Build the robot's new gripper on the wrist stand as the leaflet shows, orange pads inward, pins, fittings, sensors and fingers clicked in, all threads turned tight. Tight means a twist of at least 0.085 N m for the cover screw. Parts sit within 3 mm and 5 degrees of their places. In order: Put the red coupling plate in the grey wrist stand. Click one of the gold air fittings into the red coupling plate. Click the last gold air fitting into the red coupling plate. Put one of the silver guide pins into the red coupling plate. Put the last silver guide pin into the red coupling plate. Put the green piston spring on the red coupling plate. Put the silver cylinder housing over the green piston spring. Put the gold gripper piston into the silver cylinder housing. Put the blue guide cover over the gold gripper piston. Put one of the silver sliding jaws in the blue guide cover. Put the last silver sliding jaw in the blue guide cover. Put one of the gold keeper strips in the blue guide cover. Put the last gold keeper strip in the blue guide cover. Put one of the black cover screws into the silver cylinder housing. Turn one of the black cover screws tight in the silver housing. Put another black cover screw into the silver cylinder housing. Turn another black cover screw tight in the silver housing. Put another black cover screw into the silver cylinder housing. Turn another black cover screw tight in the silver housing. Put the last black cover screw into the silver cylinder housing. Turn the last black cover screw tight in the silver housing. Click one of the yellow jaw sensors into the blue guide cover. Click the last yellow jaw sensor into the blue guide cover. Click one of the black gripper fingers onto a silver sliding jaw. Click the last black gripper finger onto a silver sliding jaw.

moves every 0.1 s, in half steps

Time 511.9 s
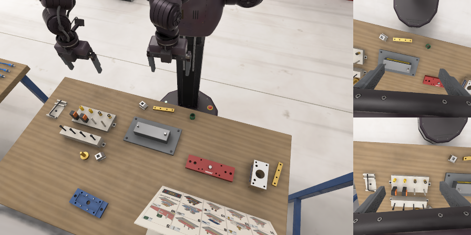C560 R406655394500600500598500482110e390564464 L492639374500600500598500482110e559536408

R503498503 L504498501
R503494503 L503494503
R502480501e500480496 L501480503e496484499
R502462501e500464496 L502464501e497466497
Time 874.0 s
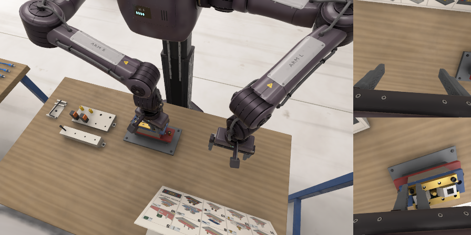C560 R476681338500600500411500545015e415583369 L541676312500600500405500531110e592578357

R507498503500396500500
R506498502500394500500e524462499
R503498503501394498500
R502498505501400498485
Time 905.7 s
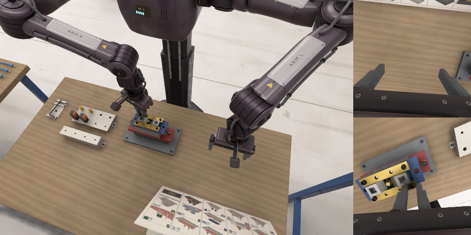C560 R461681358500600500417500556015e397581375 L541676312500600500405500531110e592577357

R494498504500412500500e507474498
R493498506500396500500
R494500504500394500500
R493500502501392498500e508468501
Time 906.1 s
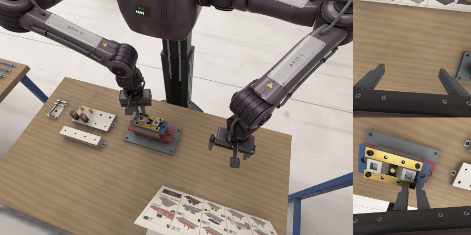C560 R460681358499600500401499486015e398575375 L541676312500600500405500531110e592577357

R494498500501400498485
R496498500500440500500
R499498504500480500500
hold
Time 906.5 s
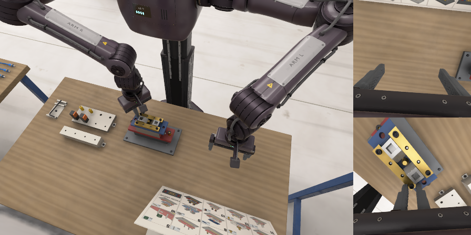C560 R459681358500600500419500442015e400571375 L541676312500600500405500531110e592577357

hold
hold
R499498504500508500500
R500498504500546500500
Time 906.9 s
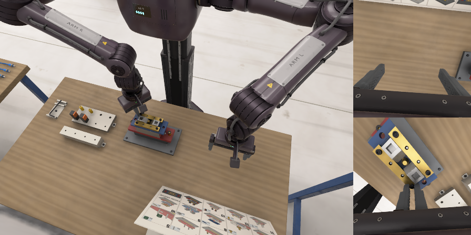C560 R459681358500600500417500444009e400571375 L541676312500600500405500531110e592577357

R502498505498586499500
R505498504498604499500e492528499
R505498504500606500500
R506498502500606500500
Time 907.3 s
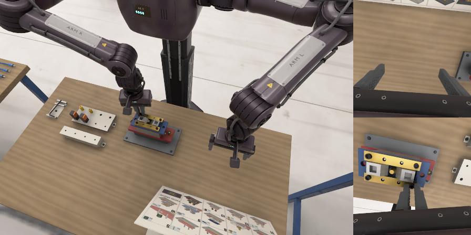C560 R460681358500600500401500514009e397577375 L541675312500600500405500531110e592577357

R504498501500600500510
R502498501500562500506
R501498503500520500500
hold
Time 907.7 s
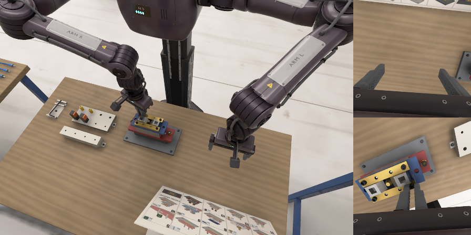C560 R461681358500600500419500558009e396581375 L541676312500600500405500531110e592577357

hold
hold
R497500503500492500500
R494500504500454500500e507482498
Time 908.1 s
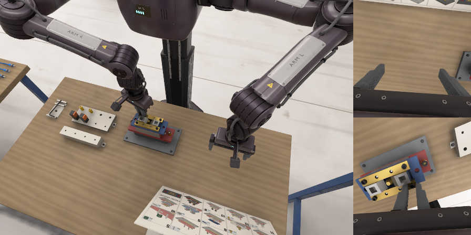C560 R461681358500600500417500556015e397581375 L541676312500600500405500531110e592577357

R494498504500414500500
R494498504500396500500
R494500504500394500500
R493498502500394500500e513468499
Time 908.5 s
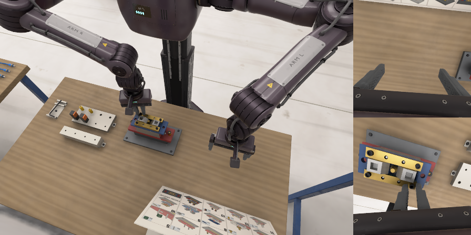C560 R460681358499600500401499486015e398575375 L541676312500600500405500531110e592577357

R493498502501400498485
R496498500501438498500
R497500503500480500500
hold
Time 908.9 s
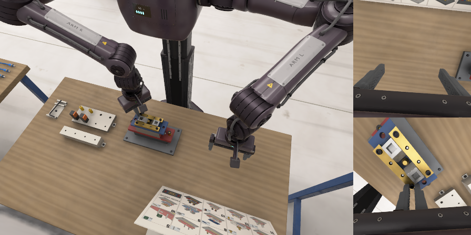C560 R459681358500600500419500442009e400571375 L541676312500600500405500531110e592577357

R499500504500508500500
R500500504500546500500
R502500505500586500500
R505500504500604500500
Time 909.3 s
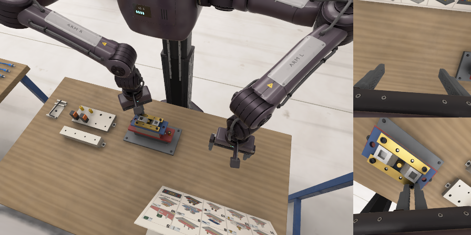C560 R460681358500600500404500473008e398574375 L541676312500600500405500531110e592577357

R505500504500608500500e496528499
R506500502500608500500
R504500501500600500510
R502498501498560499506
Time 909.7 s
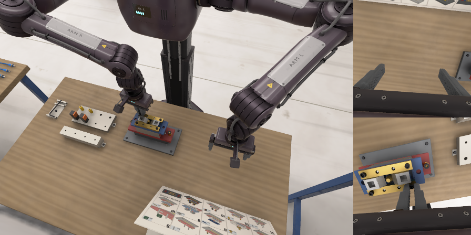C560 R461681358500600500414500551008e397580375 L541676312500600500405500531110e592578357

R501498503500520500500
hold
R499500504500492500500
R497500503500454500500
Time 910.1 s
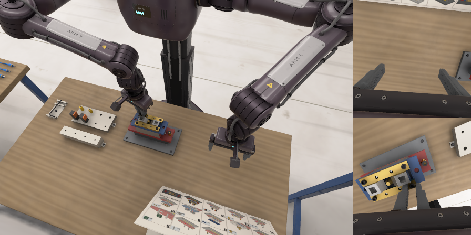C560 R461681358500600500417500556014e397581375 L541676312500600500405500531110e592578357

R494498504500414500500e507474498
R492498503500396500500
R492498503498392499500
R493498502500392500500e513468499
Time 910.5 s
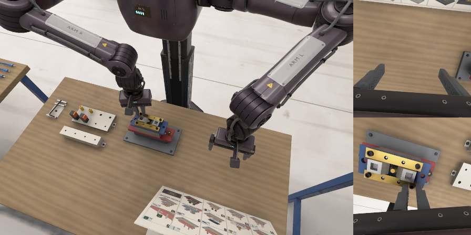C560 R460681358500600500401500486014e398575375 L541676312500600500405500531110e592577357

R493500502500400500486
R496500500500440500500
R499498504500480500500
hold
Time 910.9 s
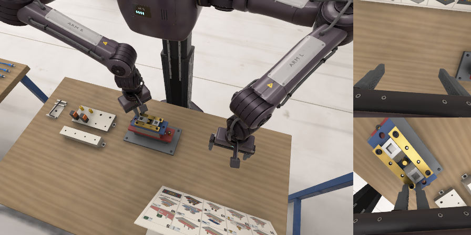C560 R459681358499600500419500442009e400571375 L541676312500600500405500531110e592577357

hold
hold
R499498504500508500500
R500498504500546500500
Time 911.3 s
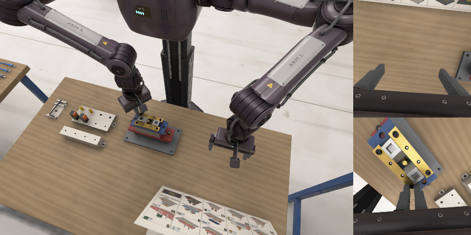C560 R459681358499600500417500444008e400571375 L541676312500600500405500531110e592577357

R502498505500586500500
R505498504498604499500e492528499
R505498504498608499500
R506498502500606500500
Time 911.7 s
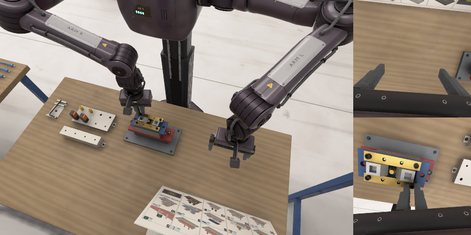C560 R460681358500600500401500514008e397577375 L541676312500600500405500531110e592577357

R504498501500598500510
R502498501498562499506
hold
hold
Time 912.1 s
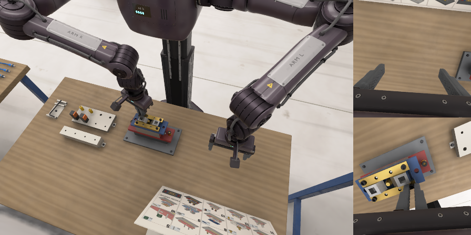C560 R461681358500600500419500558015e397582375 L541676312500600500405500531110e592577357

R499498504501500498500
hold
R499500504500492500500
R497500503500454500500e512482496
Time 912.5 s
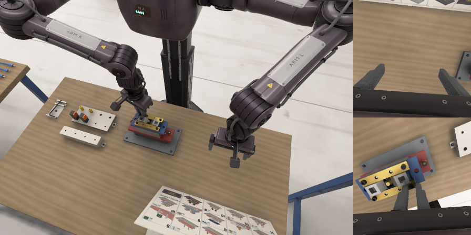C560 R461681358500600500417500556014e396582375 L541676312500600500405500531110e592577357

R494498504500414500500
R494498504500396500500
R494498504500392500500
R493498502500392500500
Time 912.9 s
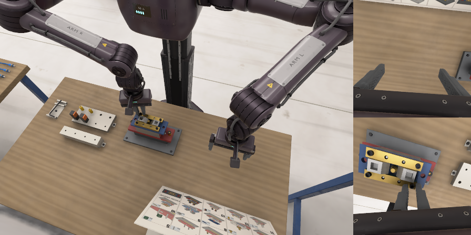C560 R460681358500600500401500486014e398575375 L541676312500600500405500531110e592577357

R493498502500400500486e511470500
R496500500500440500500
R497500501500480500500
hold
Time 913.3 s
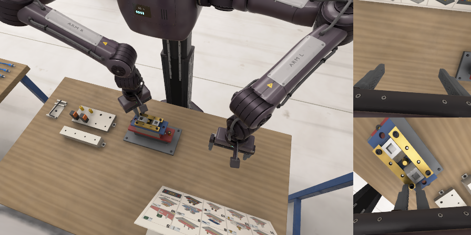C560 R459681358499600500419500442009e400571375 L541676312500600500405500531110e592577357

R499498504
hold
hold
hold
R500498504500546500500
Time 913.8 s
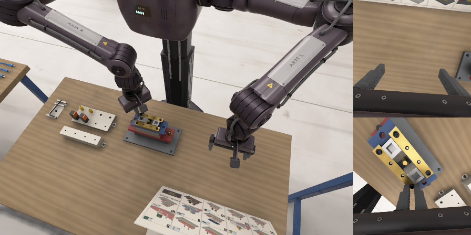C560 R459681358499600500416500446009e400571375 L541676312500600500405500531110e592577357

R504498506498592499500
R505498504498606499500e489524500
R505498504501606498500
R506498502500606500500
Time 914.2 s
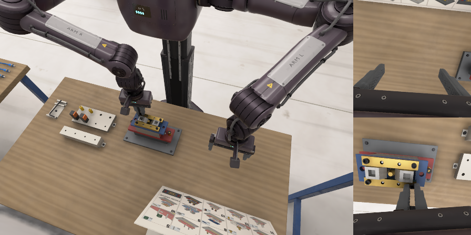C560 R461681358500600500403500524009e397577375 L541676312500600500405500531110e592577357

R504498501500600500510
R504498501498562499506
R501498503498520499500
hold
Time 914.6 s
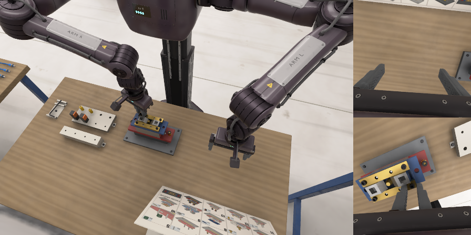C560 R461681358500600500419500558019e397582375 L541675312500600500405500531110e592577357

R499498504500492500500
R494500504500454500500
R492500503500414500500e504472500
R492498503500396500500
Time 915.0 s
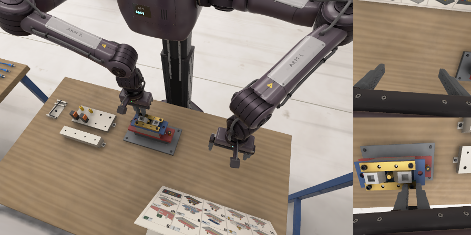C560 R460681358500600500401500517015e397579375 L541676312500600500405500531110e592577357

R494498504500392500500
R495498502500392500500
R493498502500400500485e511470500
R496498500500440500500
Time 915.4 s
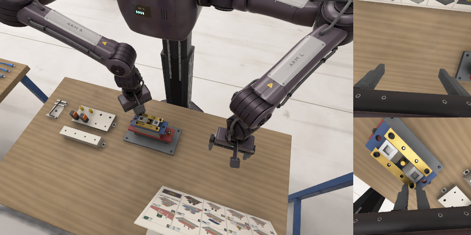C560 R459681358500600500417500445015e399572375 L541676312500600500405500531110e592577357

R497500501500480500500
R499500504
hold
hold
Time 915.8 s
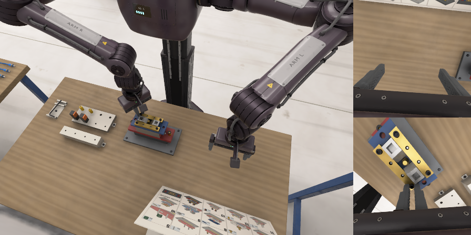C560 R459681358500600500419500442009e399571375 L541676312500600500405500531110e592577357

R499498504500508500500
R500498504500546500500
R502498505500588500500
R505498504500604500500
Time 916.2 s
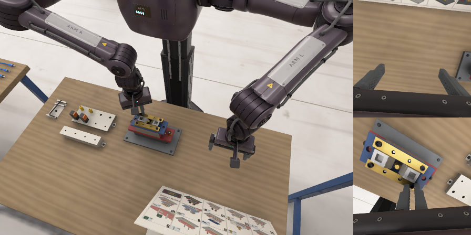C560 R460681358500600500404500473009e398574375 L541676312500600500405500531110e592577357

R505498504500606500500e496526499
R506498502498606499500
R504498501498600499510
R502498501500562500506
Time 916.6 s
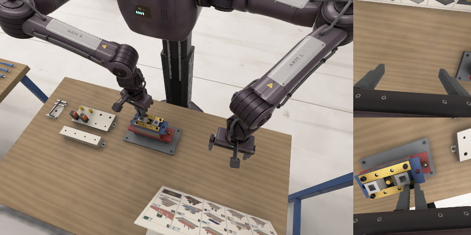C560 R461681358500600500417500555009e397581375 L541676312500600500405500531110e593577357

R501498503
R499498504500502500500
hold
hold
